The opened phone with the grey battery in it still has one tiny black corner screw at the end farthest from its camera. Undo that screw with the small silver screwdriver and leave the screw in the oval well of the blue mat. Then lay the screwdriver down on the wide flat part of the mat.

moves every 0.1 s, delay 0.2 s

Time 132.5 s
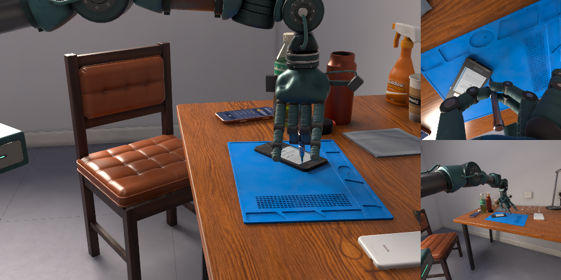C521 R545584461504600494470496405000t500490627i535604628m512506630r488506630l465589640

hold
R500501500499490501500
R501501500498478501500
R501502501497465502500
R500502500497456502500
R500502501497451503500
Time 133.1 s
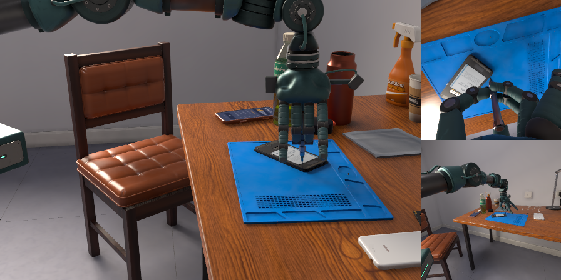C521 R545584461505600494489494401000t500490627i535604628m512506630r488506630l465590640

R500501500497449502500
R500501500498450502500
R500501499499450502500
R500502499499449502500
R500501499499449501500
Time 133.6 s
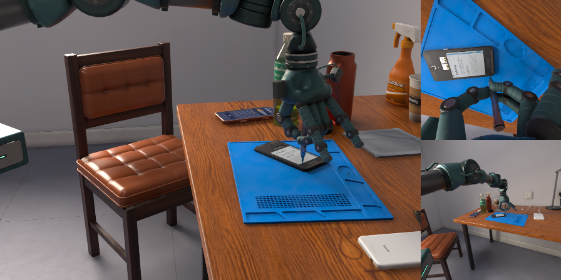C521 R545584461507600494566491425000t500490627i535604628m512506630r488506629l465590640

R500501498500450501500
R500501499500450501500
R500501498500449500500
R500501499500450500500
R501501498500450500500
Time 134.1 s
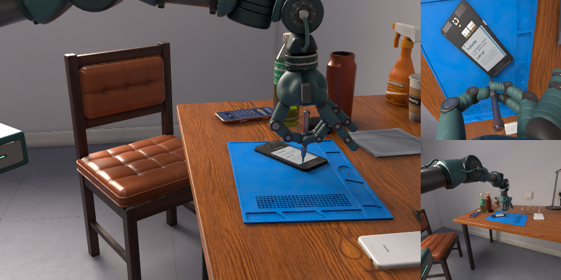C521 R545584461508600499600492503000t500490627i535604628m512506630r488506629l465590640

R501502499500450500500
R500502498500449499500
R500501499500449499500
R499501500499449498500
R499502500498451498500
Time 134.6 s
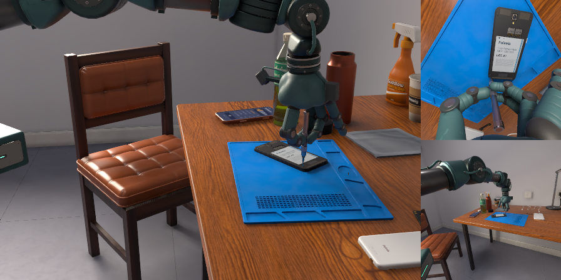C521 R545584460507600505562491578000t500490627i535604628m512506630r488506629l465590640

R500501500498458498500
R500501500498466499500
R500501500499481499500
R500500501
R500498500500499500500
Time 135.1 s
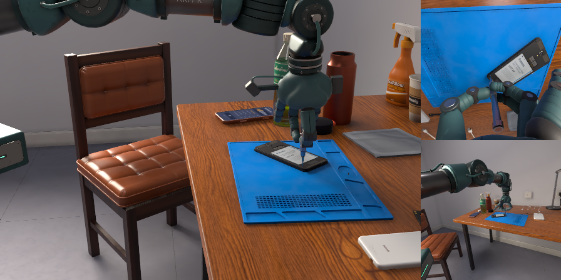C521 R545584460505600507494494600000t500490627i535604628m512506630r488506629l465590640

R500496500500502500500
R500496500501513501500
R500496500501527501500
R500499499502541502500
R500498500502550502500
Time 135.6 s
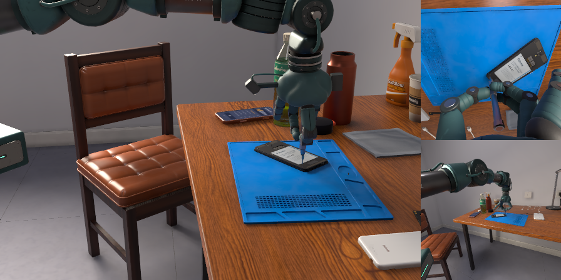C521 R545583461505600507502493600000t500490627i535604628m512506630r488506630l465589640

R500500500502555502500
R501499502501556502500
R500500501501556501500
R500500501501555501500
R500499502500556500500
